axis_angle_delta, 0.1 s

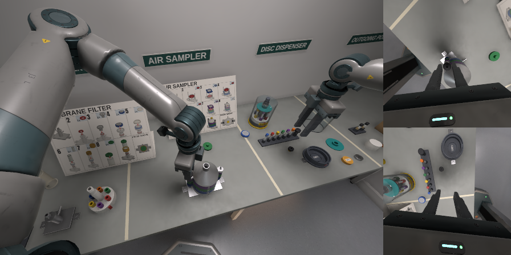R 606 -399 216, 0 1 -100, -100 -9 0, 42. L 398 44 150, 0 0 -100, 99 -16 0, 31. Base. Camera 136 6 676, 68 7 -73, 11 -99 0

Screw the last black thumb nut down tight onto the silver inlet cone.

right position: 0.2 -0.3 -0.4; rotation: 0.04 0.04 1.00 1.5; gripper: 5.0
left position: 0.0 0.0 0.5; rotation: 0.11 0.12 0.99 0.5; gripper: 3.9
base: 0.0 0.0 0.0
